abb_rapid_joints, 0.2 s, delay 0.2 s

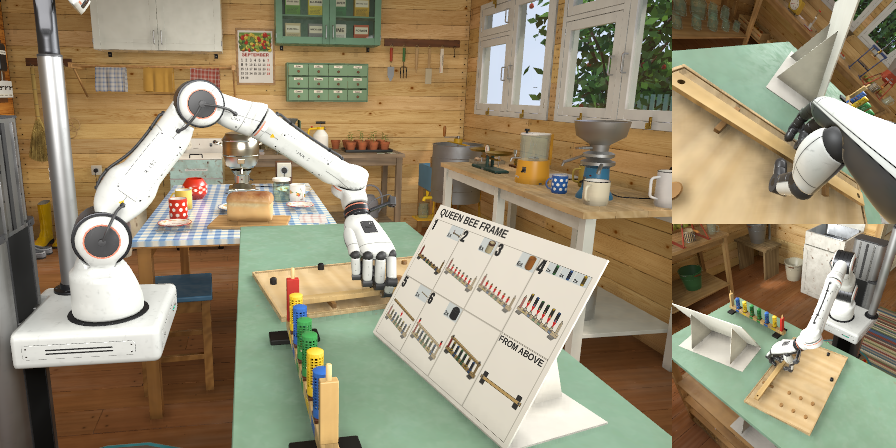R joints -13 31 92 -65 77 92, 681 -11 18, 1 -3 -100, 18 -98 3, 21, tips 24 36 155, 24 96 156, 9 62 105, -14 57 94, -31 56 84. Torso joints 397. Base. Camera 386 -1229 486, 15 96 -23, 99 -15 1
MoveAbsJ [-12.6,31.5,91.8,-65.4,77.5,92.1], vmax, fine, tool0;
g_MoveTo 21.3;
Set_thumb [23.6,36.5,155.0];
Set_index [23.8,96.3,156.3];
Set_middle [9.1,61.9,105.5];
Set_ring [-13.9,57.0,93.6];
Set_little [-30.6,55.5,84.4];
Set_torso [397.3];
Set_base [0.0,0.0,0.0];

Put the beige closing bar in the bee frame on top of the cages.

MoveAbsJ [-12.6,31.7,92.0,-65.5,77.0,92.7], vmax, fine, tool0;
g_MoveTo 19.8;
Set_thumb [24.1,38.6,154.5];
Set_index [24.2,93.7,156.3];
Set_middle [9.1,61.9,105.6];
Set_ring [-14.0,57.0,93.7];
Set_little [-30.1,55.6,84.3];
Set_base [0.1,0.2,0.0];
